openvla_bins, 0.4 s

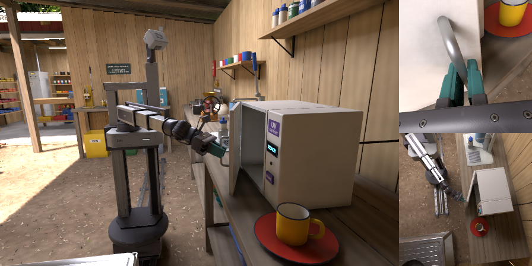R 81 71 848, 82 44 -37, -49 21 -85, 10. Base. Camera 423, -2 -97 -23

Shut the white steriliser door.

164 129 118 127 87 117 0 128 128 128
